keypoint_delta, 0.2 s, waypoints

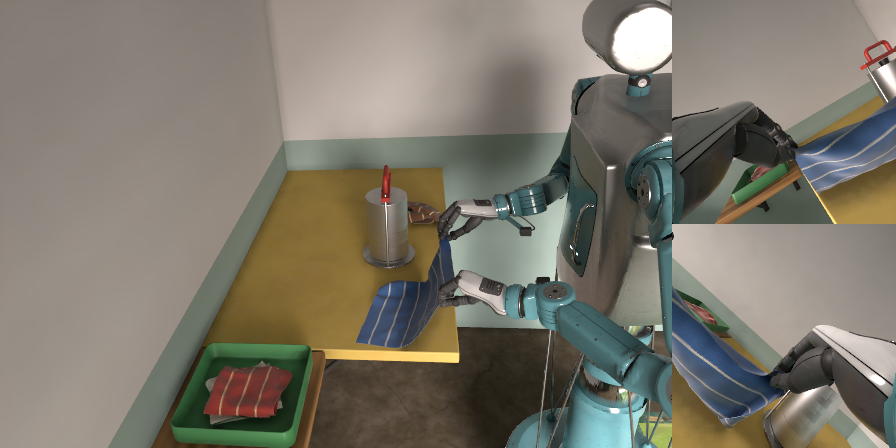R 213 713 1186, -67 74 -1, -74 -67 -1, 0, tips 14 37 125, 19 52 126, 4 49 127. L 174 711 928, -55 70 45, 72 67 -18, 0, tips 14 -42 124, 23 -49 125, 5 -48 125. Base. Camera 865, -4 48 87, 100 8 0

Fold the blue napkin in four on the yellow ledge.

R500496500504503501497497501t503521492i500486494m501492496 L504496500503503499497497501t503485494i497512495m500504498 B500500500
